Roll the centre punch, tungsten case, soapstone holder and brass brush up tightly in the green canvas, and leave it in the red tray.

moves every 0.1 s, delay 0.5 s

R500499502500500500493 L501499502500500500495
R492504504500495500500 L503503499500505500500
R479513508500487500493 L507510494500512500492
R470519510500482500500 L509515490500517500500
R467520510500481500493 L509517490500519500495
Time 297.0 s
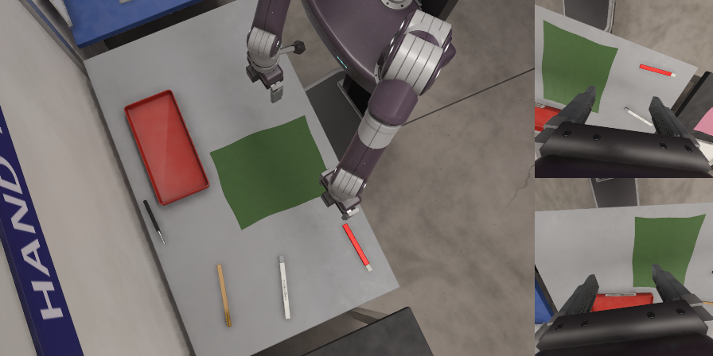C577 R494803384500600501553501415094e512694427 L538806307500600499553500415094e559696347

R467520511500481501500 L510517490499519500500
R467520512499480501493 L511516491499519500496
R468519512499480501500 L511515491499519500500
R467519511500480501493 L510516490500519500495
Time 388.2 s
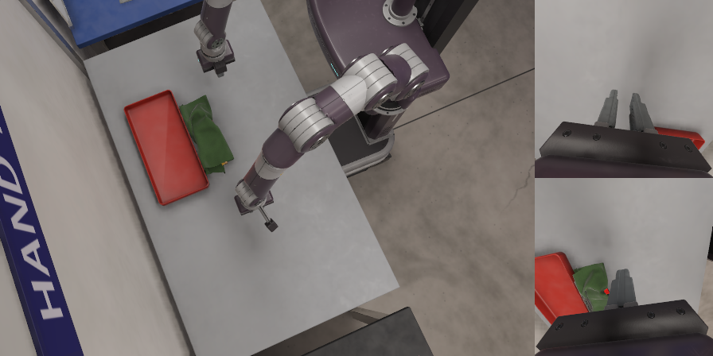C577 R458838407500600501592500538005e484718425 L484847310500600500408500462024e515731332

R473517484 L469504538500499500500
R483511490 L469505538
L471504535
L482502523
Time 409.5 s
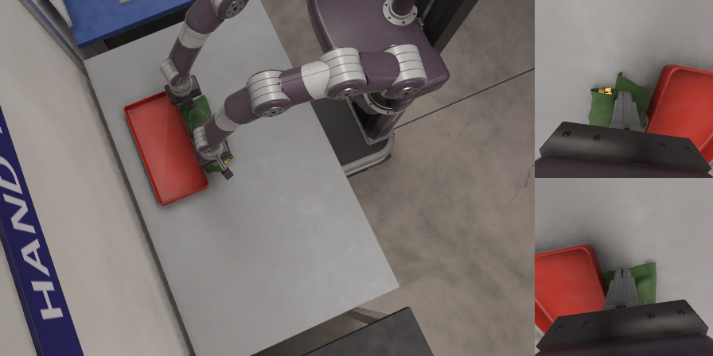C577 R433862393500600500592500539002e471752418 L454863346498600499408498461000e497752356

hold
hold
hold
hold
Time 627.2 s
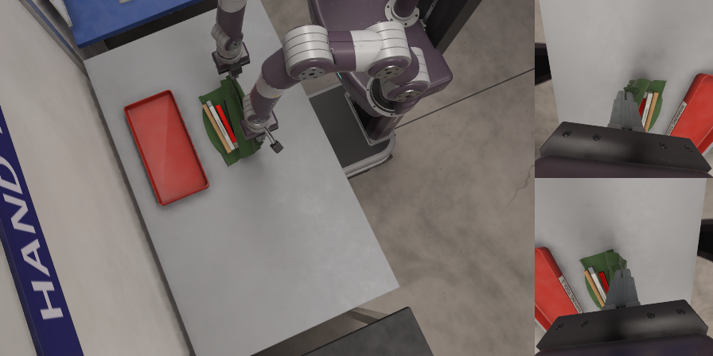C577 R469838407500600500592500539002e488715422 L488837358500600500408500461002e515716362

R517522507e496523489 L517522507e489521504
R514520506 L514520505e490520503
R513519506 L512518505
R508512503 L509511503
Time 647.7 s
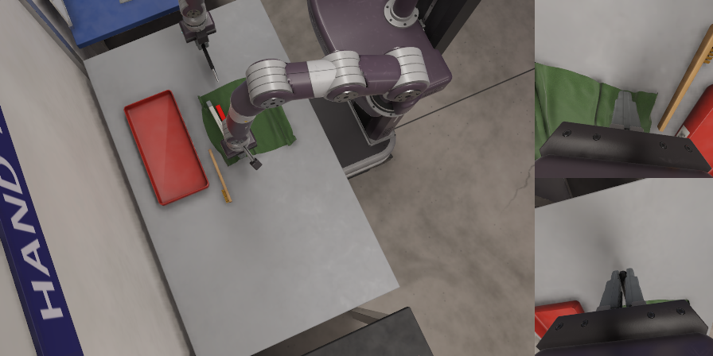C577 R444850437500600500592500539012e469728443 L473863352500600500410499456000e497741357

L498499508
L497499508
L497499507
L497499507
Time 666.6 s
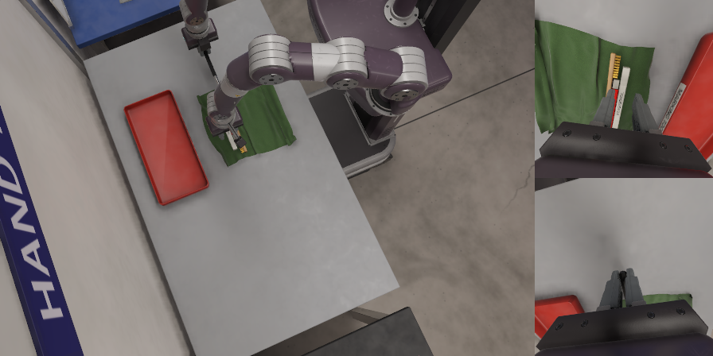C577 R445850432500600500592500539012e471728437 L463853366499600500408499461032e498735366

R511510469
R510510473
R506506482
hold
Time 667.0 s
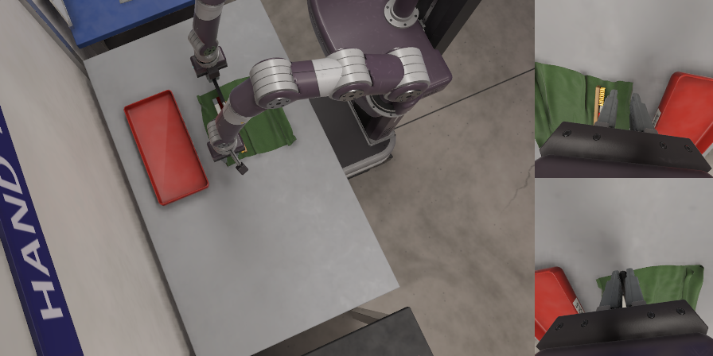C577 R453853409500600501592500539012e476731422 L465852346499600500408500461024e500735354

hold
R501498501499500500500
hold
hold
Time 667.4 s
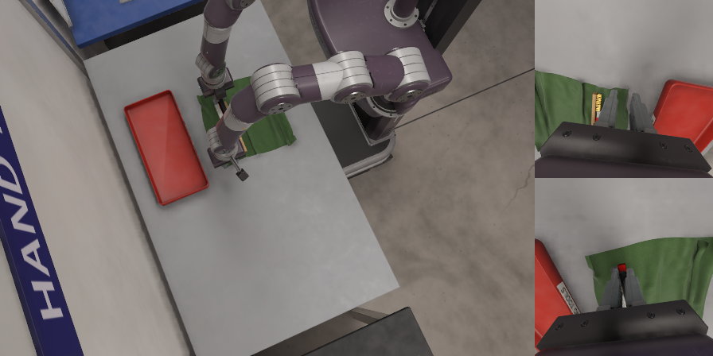C577 R458857396500600501592500539012e480736413 L465852343499600500408499461024e500735352

hold
hold
R500499501
hold
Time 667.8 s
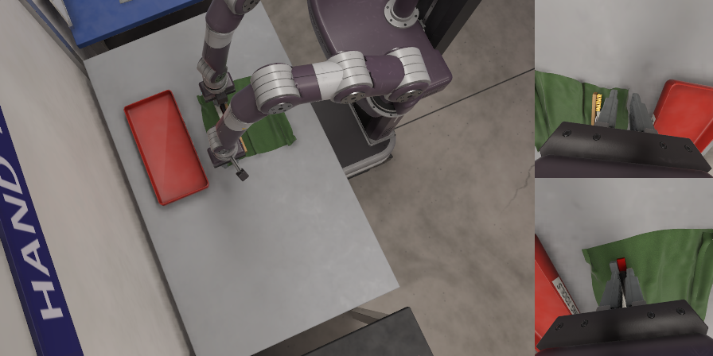C577 R458858394500600500592500539012e480737412 L465852343499600500408499461024e500735352

hold
R501499501
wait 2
R500503500
R500507500
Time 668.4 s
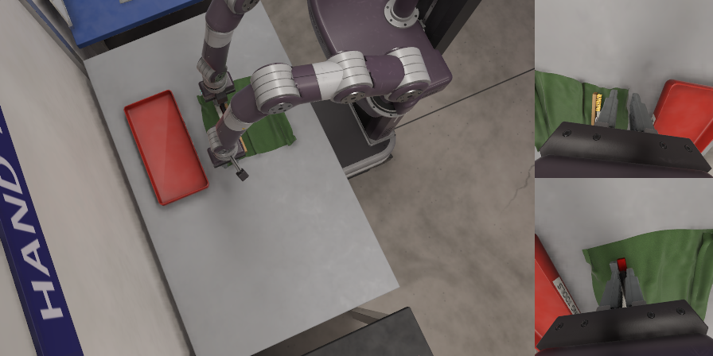C577 R458858394500600500592500539012e480737412 L465852343499600500408499461024e500735352

R500508500
R500505500
L501499501
R501500501
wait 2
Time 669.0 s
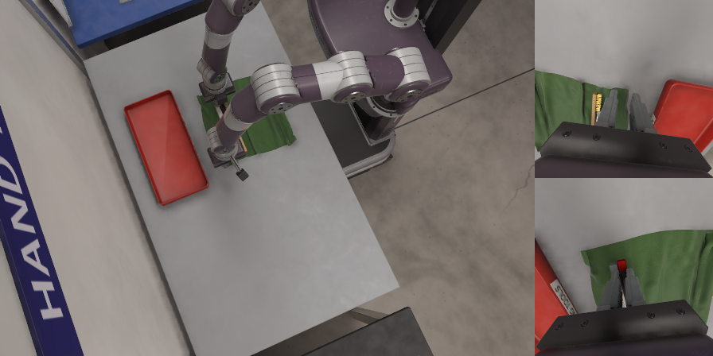C577 R458860394500600500592500539012e480738412 L465852343499600500408499461024e500735352

R501499500
hold
R501499500500499500510
R501499500500499500504
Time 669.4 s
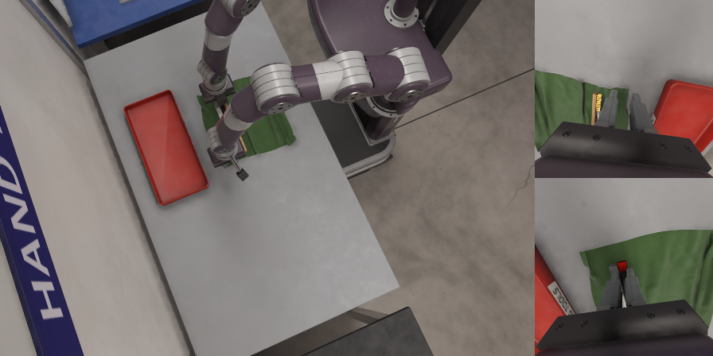C577 R458861394500600500592500539012e479740412 L465852343499600500408499461024e500735352

R501499500500500500500
R501499501500500500503
R501498501
R500492501
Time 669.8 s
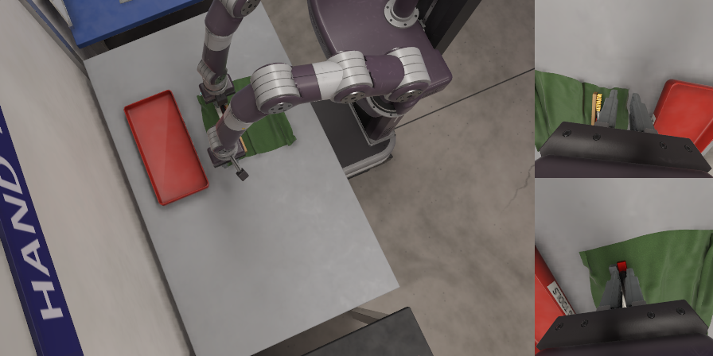C577 R458861394500600500592500539012e479740412 L465852343499600500408499461024e500735352

R498485501500501500500
R488486501
R478491501500500500504
R473496502500500500500
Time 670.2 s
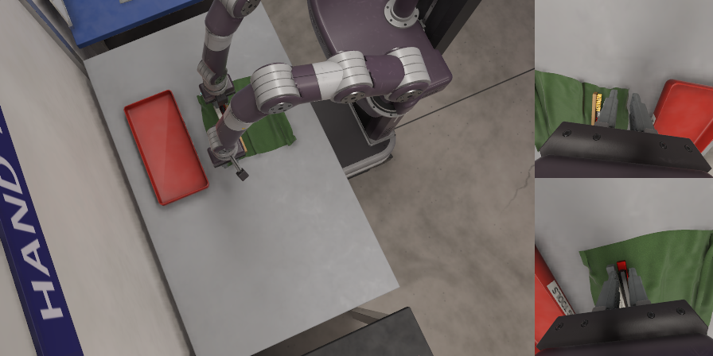C577 R458861394500600500592500540020e479740412 L465852343499600500408499461024e500735352

R473497502
R483498502
hold
hold
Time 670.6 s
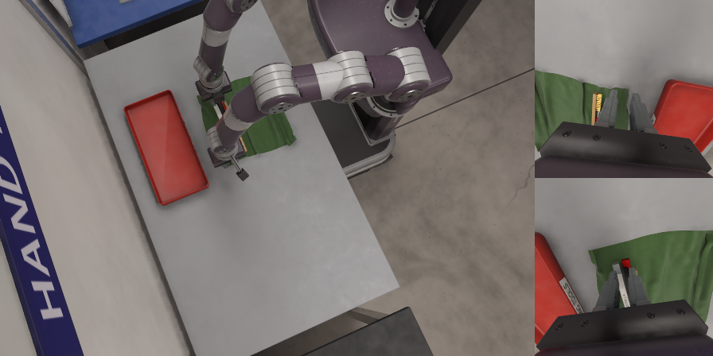C577 R455857394500600500592500539024e479737413 L466852343499600500408499461024e500735352

hold
L497504512
L495508521
L496507517
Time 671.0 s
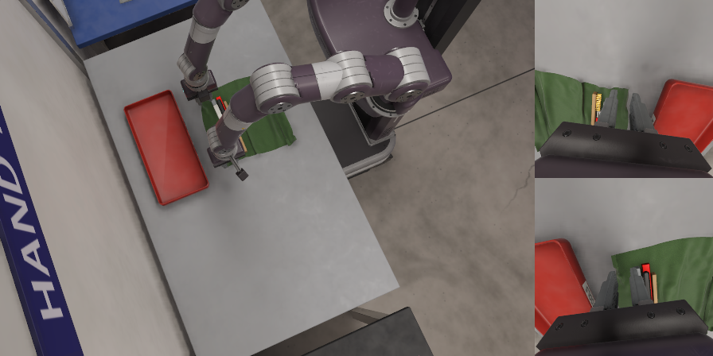C577 R445856395500600500592500539024e475739416 L465852343499600500408499461024e500735352

L499502507
hold
hold
hold
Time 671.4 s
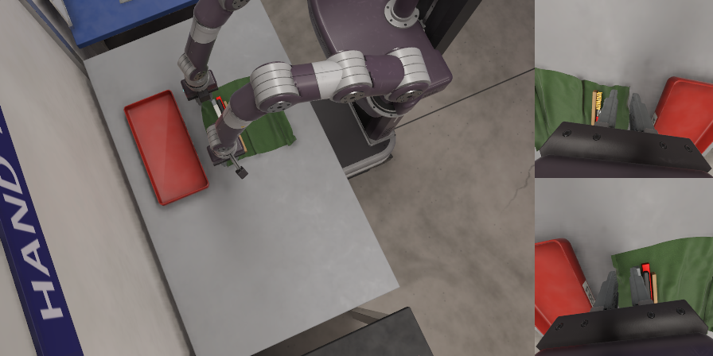C577 R446856394500600500592500539024e475739416 L464853346499600500408499461024e500736353

hold
R494498517 L500499521500500500512
R487497534 L499499541500500500524
R483496543 L499499553
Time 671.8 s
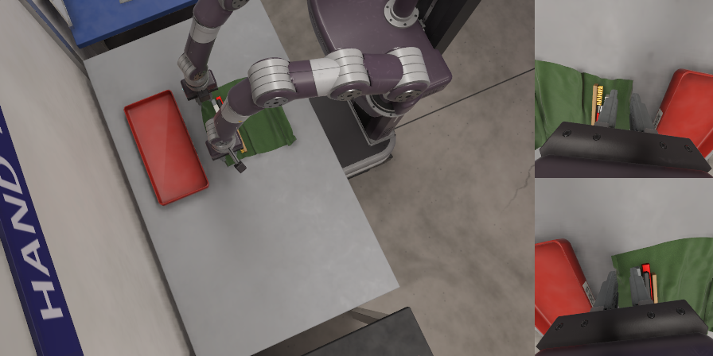C577 R445856395500600500592500539024e475739416 L464855349499600500408499461024e499737356

R483497544 L499500553500500500508
R484497542 L499508547
R485497539 L499516538501499500500
R491497524 L500518522
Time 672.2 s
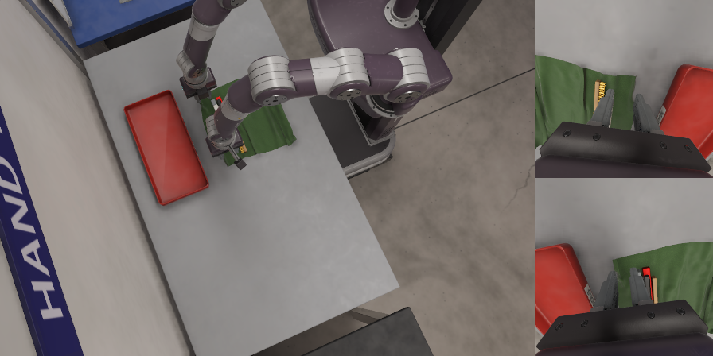C577 R444856399500600500592500539024e475739417 L464855354500600500408500461048e498737358

R497498509 L501514508
L502509501
L502506499
hold
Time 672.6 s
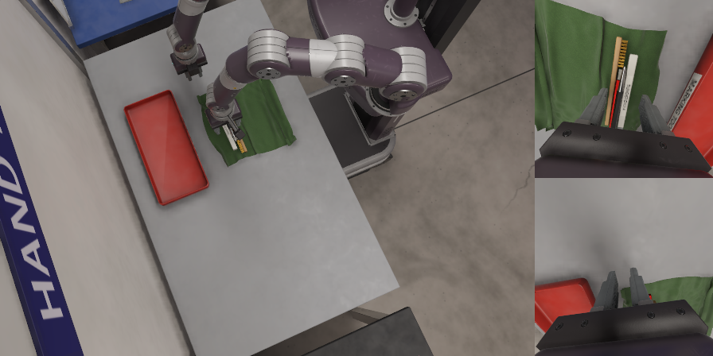C577 R436855416500600499592500539024e469737429 L462857374500600499408499461056e497738372

hold
hold
L501499500500500500490
hold
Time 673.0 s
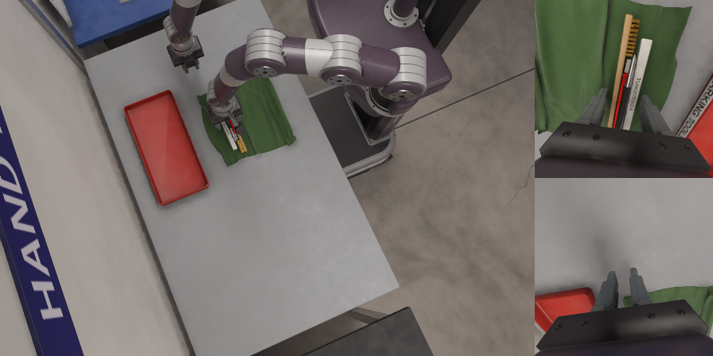C577 R435855420500600500592500539024e467736433 L462862378500600500408500460056e496744376

hold
hold
L501499500500500500495
hold
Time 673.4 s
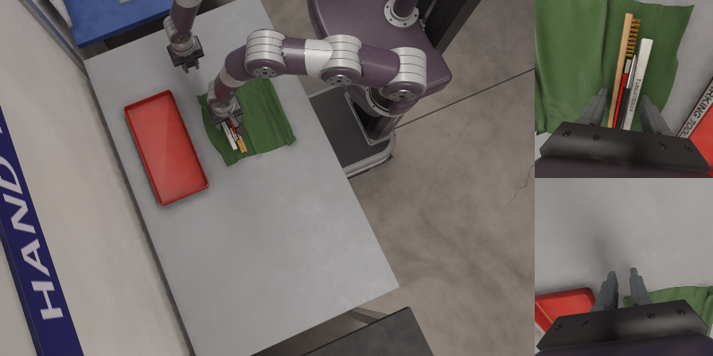C577 R435855420500600500592500539024e467736433 L462863378500600500408500460052e495744376

L501499500500500500493
hold
hold
hold
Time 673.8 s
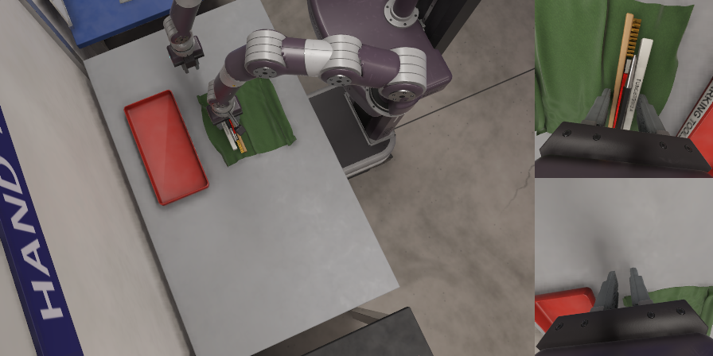C577 R435855420500600500592500539024e467737433 L462863378500600500408500460041e495744376

hold
L501499499500500500506
hold
hold
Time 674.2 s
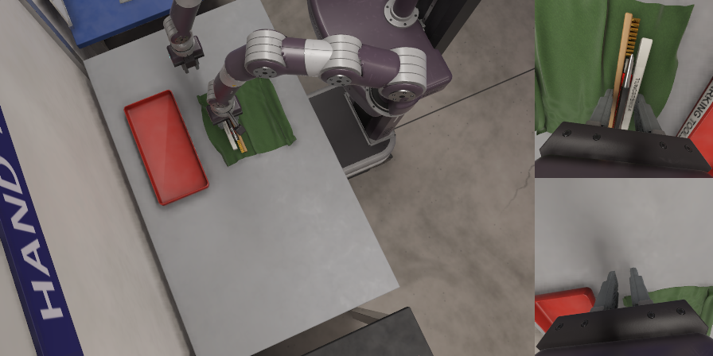C577 R435855420500600500592500539024e467737433 L462863378500600500408500460038e495745376

hold
hold
hold
hold
hold
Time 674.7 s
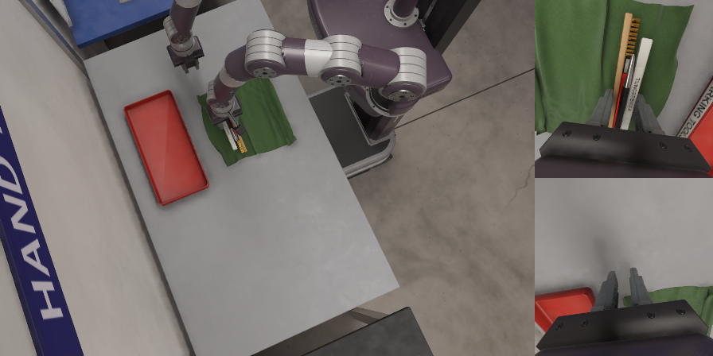C577 R435855420500600500592500539024e467737433 L462863378500600500408500460038e495745376

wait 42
L502499499
hold
hold
L501499500
L501499500500500501512
hold
hold
hold
L501497500
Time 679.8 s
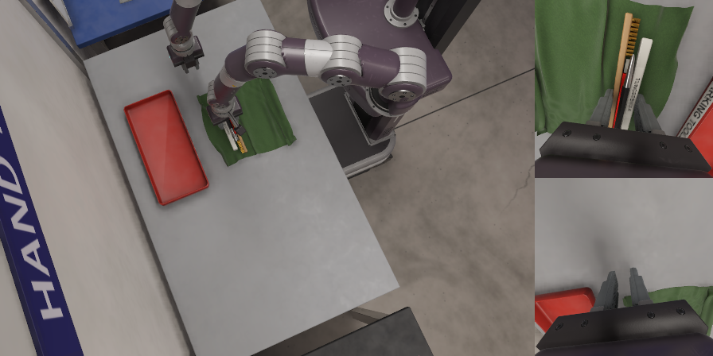C577 R435855420500600500592500539024e467737433 L462863378500600500408500460038e495744376

L501488500
R502499497 L501479497500501500493
R508500484 L502480484
R513501469 L502486469500501500490
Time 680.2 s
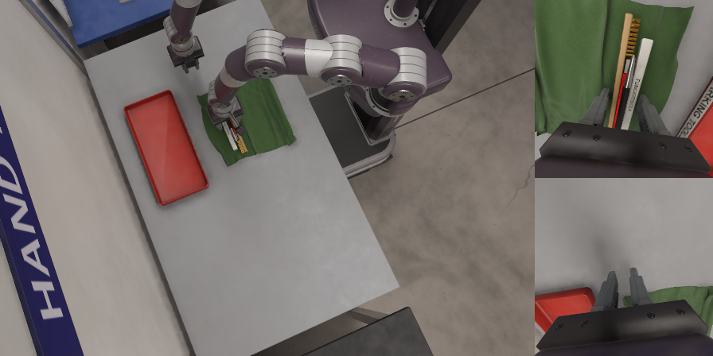C577 R435855420500600500592500539024e467737433 L462863378499600500408499460050e495744376

R517501460 L503492457
R517501458 L503496451500500500491
R517501459 L503498449
R516501462 L503499452
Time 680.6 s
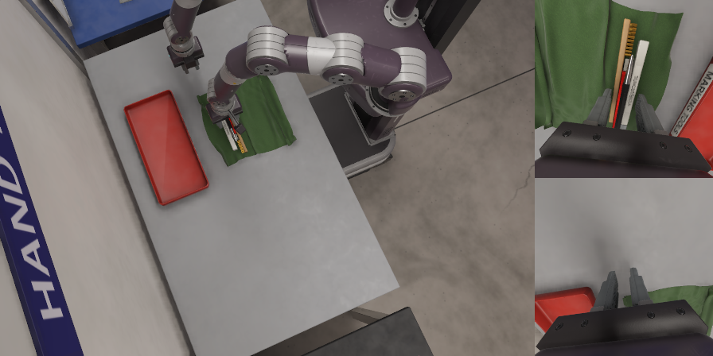C577 R435855419500600500592500539024e468737432 L462857377499600500408499461043e496740376

R510500476 L503499470
R505500492 L502499489
hold
hold
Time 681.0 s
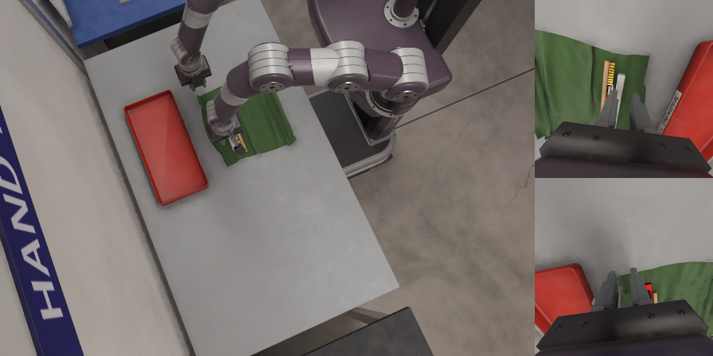C577 R440855406500600500592500539024e472738423 L463855362499600501408499461024e498737365

hold
hold
R495505504 L499506497
R490511507 L497512496
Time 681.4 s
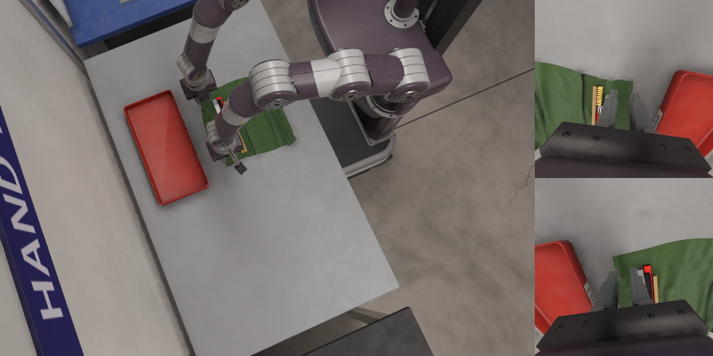C577 R445856395500600501592500539024e475739416 L464855348499600501408499461024e499737356

R492514506 L497515497
R497513503 L499513499
R501511501 L501511500
R501508500 L501507500
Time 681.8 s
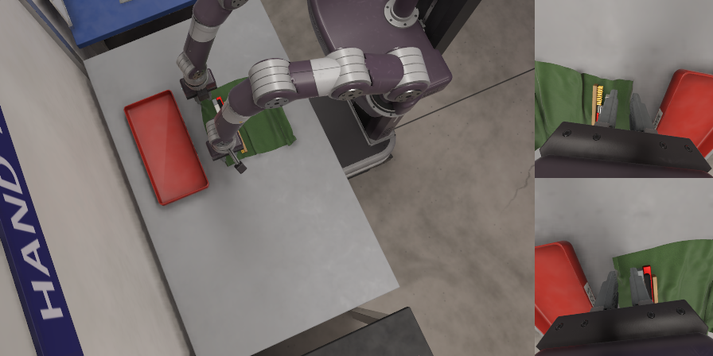C577 R445856395500600500592500539024e475739416 L464855349499600500408499461024e499737356

L501504501
hold
hold
L501499500
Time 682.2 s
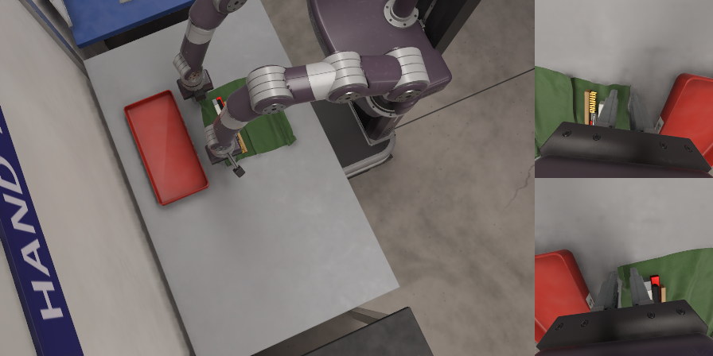C577 R441862397500600500592500539024e473745417 L462861347499600500408499461024e498743355

R501500501
R501501501 L501501500
R501502500 L501502500
R501503500 L501503500
R501503500 L501502500
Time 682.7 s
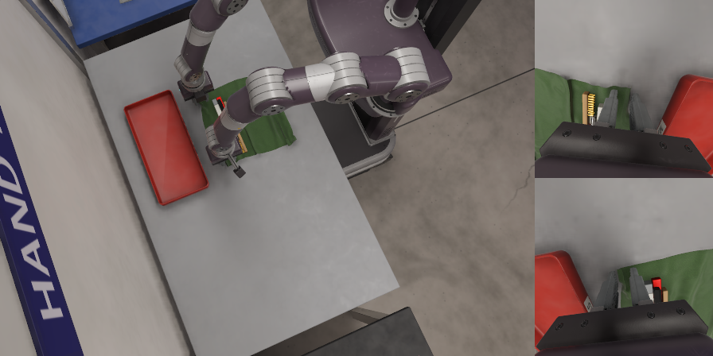C577 R442864397500600500592500539024e472747417 L462863348499600500408499461024e497745355

L501502501
R501503501
hold
hold
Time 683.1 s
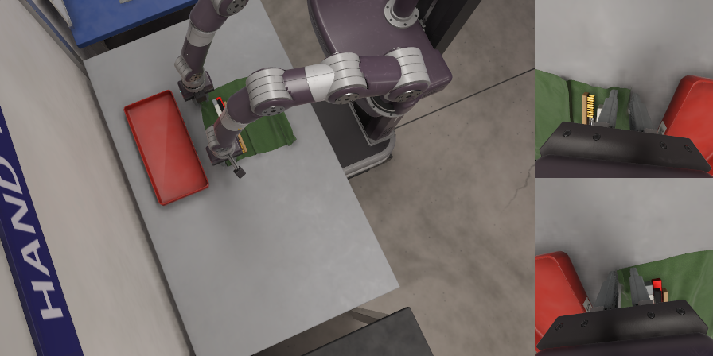C577 R442864397500600500592500539024e472747417 L463863347499600500408499461024e497746355

R501503501500500500476 L501502500500500500490
L501502500500500500490
L501502500500500500492
L500502500500500500493
L500502500500500500495
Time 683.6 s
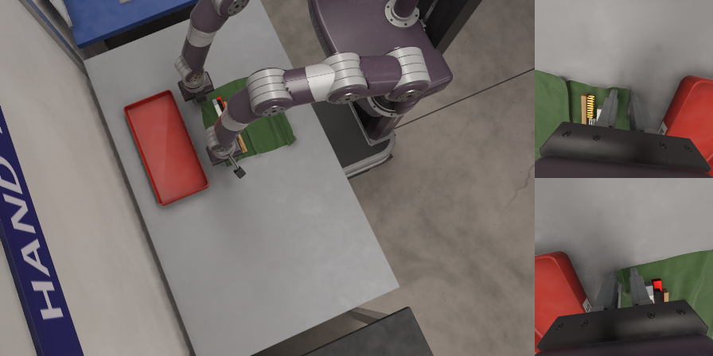C577 R442865397500600500592500539024e472748417 L463864347499600500408499461024e497746355

hold
hold
hold
hold
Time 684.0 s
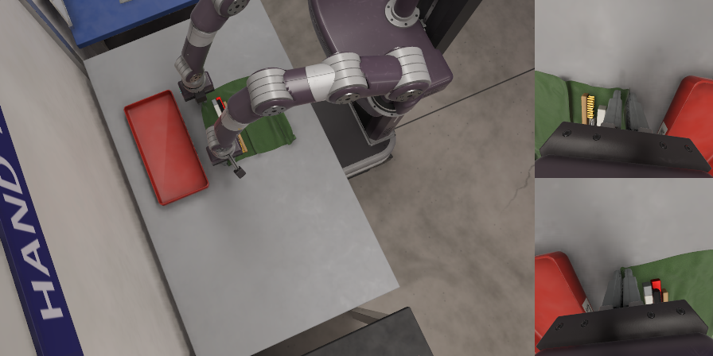C577 R442865397500600500592500539007e472748417 L463864347499600500408499461010e497747355

hold
hold
hold
hold
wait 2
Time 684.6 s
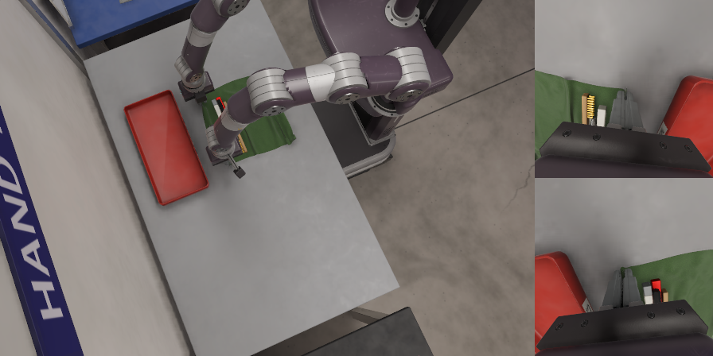C577 R442865397500600500592500539007e472748417 L463864347500600500408500461003e497747355

hold
hold
hold
hold
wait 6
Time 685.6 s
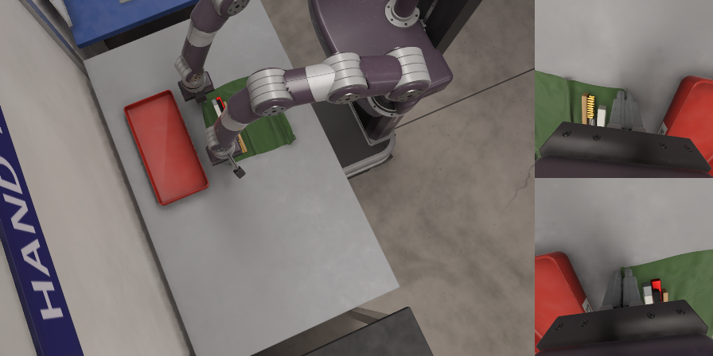C577 R442865397500600500592500539007e472748417 L463864347500600500408500461003e497747355

hold
hold
hold
hold
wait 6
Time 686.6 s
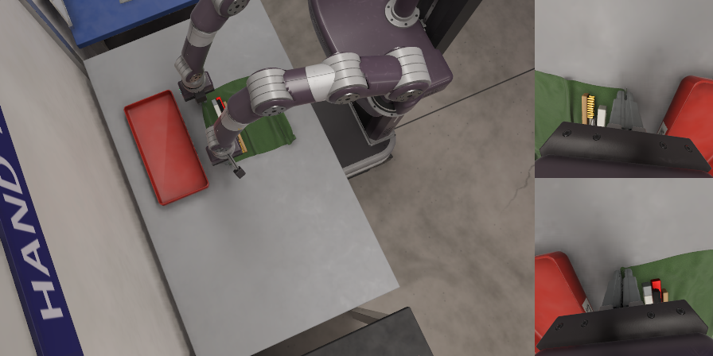C577 R442865397500600500592500539007e472748417 L463864347500600500408500461003e497747355

hold
hold
hold
hold
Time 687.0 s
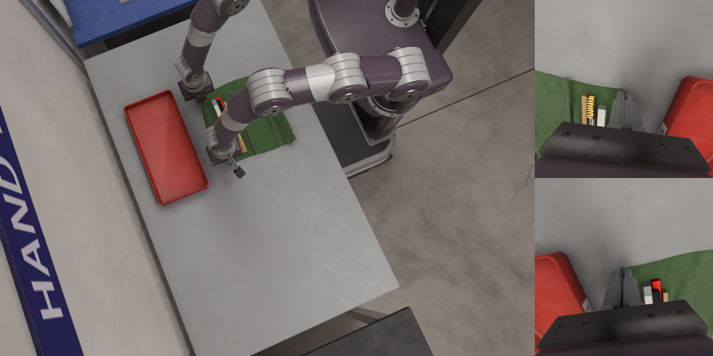C577 R442865397500600500592500539007e472748417 L463864347500600500408500461003e497747355

hold
hold
hold
hold
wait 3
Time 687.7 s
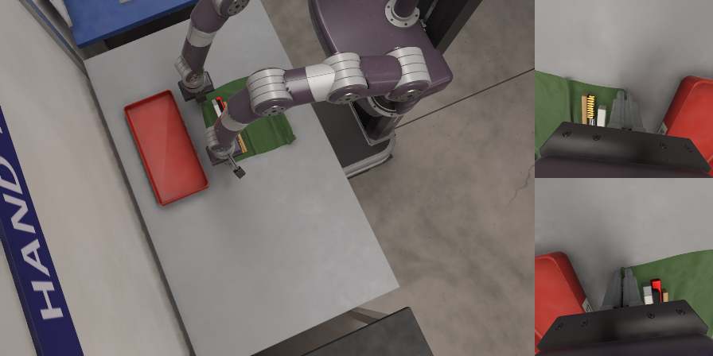C577 R442865397500600500592500539007e472748417 L463864347500600500408500461003e497747355

hold
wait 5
R500500501 L501499500
R500496501 L501495500
R500490501 L499490499
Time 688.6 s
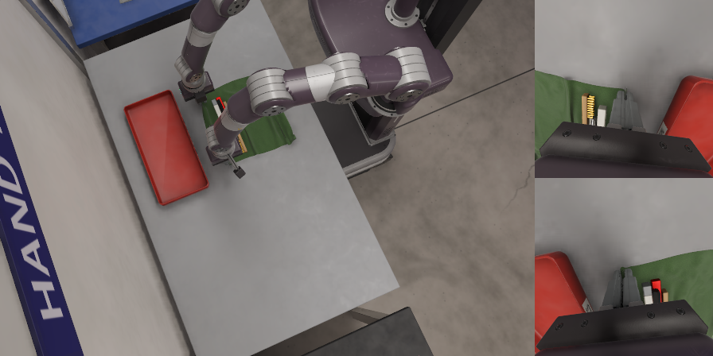C577 R442865397500600500592500539007e472748417 L463864347500600500408500461003e497747355

R502485501 L498485499
R507484503 L503483501
R512486505 L509484504
R514489506 L514488506
R515491506 L517491506
R516496507 L518496507
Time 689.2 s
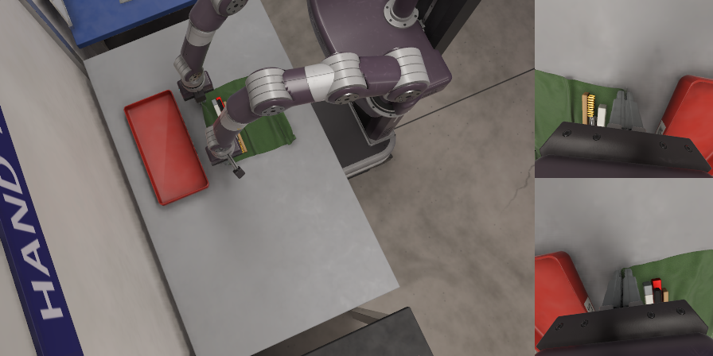C577 R441863397500600500592500539007e472746417 L462862347500600500408500461002e497745355

R517500507 L518500507
R517505506 L517505507
R515507505 L515507506
R510505504 L511505504
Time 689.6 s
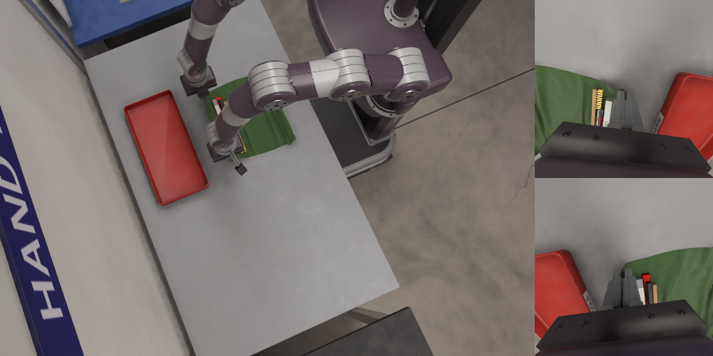C577 R444858399499600500592500539007e474739418 L464857348499600500408499461002e499738356

hold
hold
L501500501
hold
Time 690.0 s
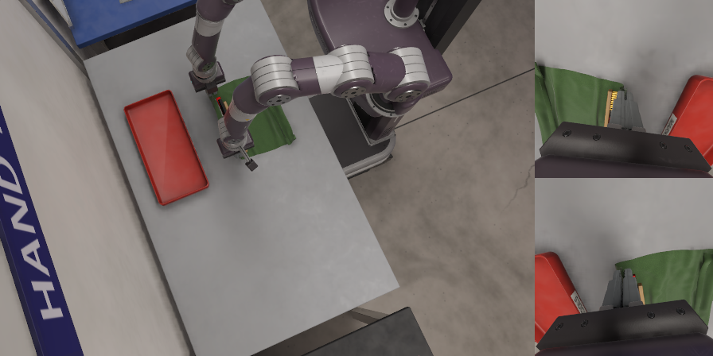C577 R451857402500600500592500539007e476737418 L471856351499600500408499461002e500735357

hold
hold
L500500501
hold
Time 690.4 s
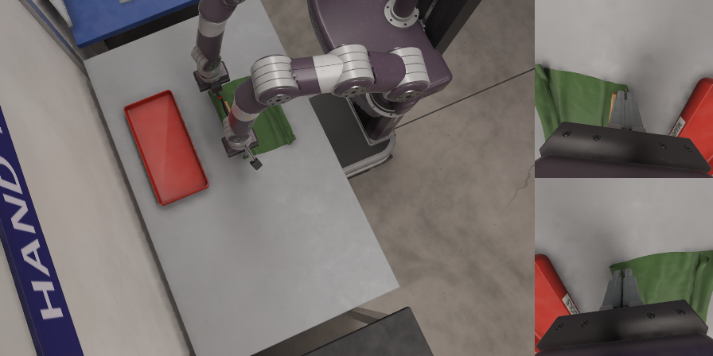C577 R454859403500600500592500539007e476737418 L474858352499600500408499461002e500736357

hold
hold
hold
hold
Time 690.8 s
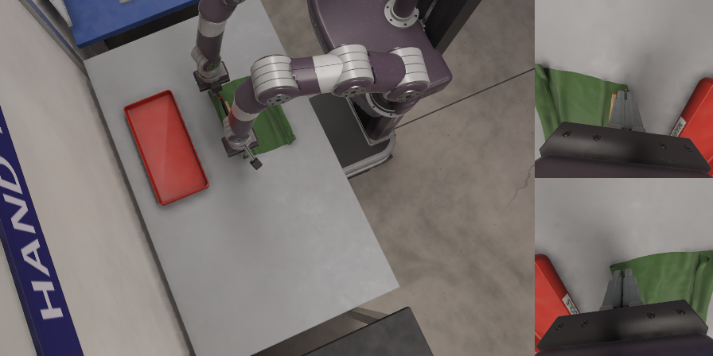C577 R454859403500600500592500539007e476737418 L474858352500600500408500461002e500736357

R502502501 L502501501
R503504502500500500511 L503503501500500500513
R503503501 L503503501
hold
